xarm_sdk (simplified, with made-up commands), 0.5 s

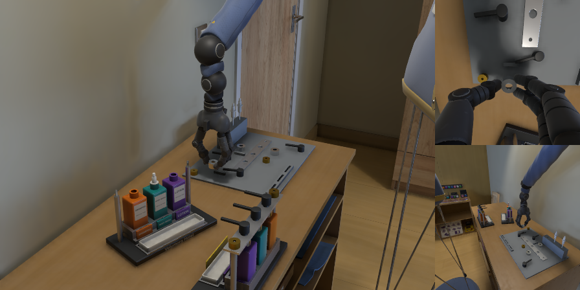R 643 -401 74, 1 0 -100, -85 53 -1, 22, tips 0 -22 176, 15 21 178, -15 22 178. Base. Camera 705 1090 841, -5 -90 -43, -100 5 1
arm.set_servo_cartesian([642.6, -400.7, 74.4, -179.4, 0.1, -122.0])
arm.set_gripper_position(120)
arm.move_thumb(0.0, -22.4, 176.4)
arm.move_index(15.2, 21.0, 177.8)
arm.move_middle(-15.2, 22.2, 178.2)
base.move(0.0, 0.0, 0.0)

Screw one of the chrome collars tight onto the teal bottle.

arm.set_servo_cartesian([676.4, -345.1, 150.9, -179.9, -0.4, -79.4])
arm.set_gripper_position(34)
arm.move_thumb(0.0, -11.4, 172.5)
arm.move_index(15.2, 13.5, 175.3)
arm.move_middle(-15.2, 11.6, 174.7)
